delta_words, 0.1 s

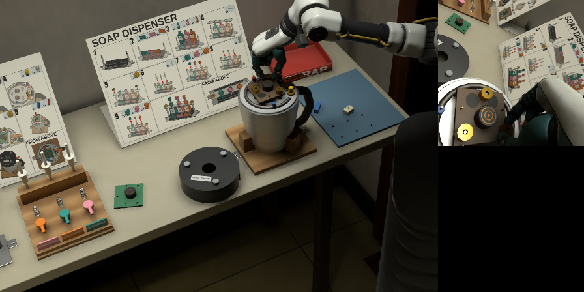R 37 1147 1415, 1 100 1, -99 1 11, 3, tips 17 34 124, 16 60 125, 6 44 68, -9 40 61, -21 39 55. Base. Camera 2150, -5 70 71, 100 7 0

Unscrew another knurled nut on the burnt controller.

R down 1 tipnear 1 ccw 25 close 3t499512496i502487496m500500497r500501497l500500498 B500500500
